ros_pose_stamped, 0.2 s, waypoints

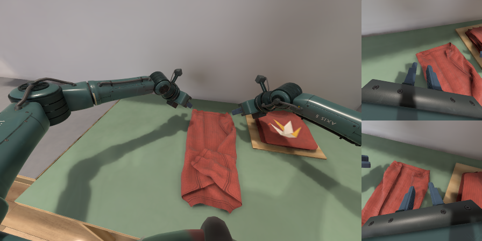R 659 -124 96, 58 39 -72, 57 -82 1, 35. L 672 101 94, 59 -37 -72, -53 -85 1, 25. Base. Head 11 39. Camera 113 17 457, 76 15 -63, 20 -98 0
right_pose: {position: {x: 0.6593, y: -0.1245, z: 0.0962}, orientation: {x: -0.885, y: -0.276, z: -0.360, w: 0.107}}
right_gripper: {position: 0.0352}
left_pose: {position: {x: 0.6723, y: 0.1011, z: 0.0942}, orientation: {x: 0.892, y: -0.253, z: 0.360, w: 0.106}}
left_gripper: {position: 0.0246}
base: {forward: 0.0000, left: 0.0000, turn_left: 0.000}
head: {pan: 0.199, tilt: 0.682}

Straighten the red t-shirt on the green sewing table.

right_pose: {position: {x: 0.6772, y: -0.1279, z: 0.0912}, orientation: {x: -0.887, y: -0.246, z: -0.376, w: 0.102}}
left_pose: {position: {x: 0.6716, y: 0.1013, z: 0.0947}, orientation: {x: 0.892, y: -0.253, z: 0.360, w: 0.106}}
base: {forward: -0.0004, left: 0.0000, turn_left: 0.000}
head: {pan: 0.199, tilt: 0.685}
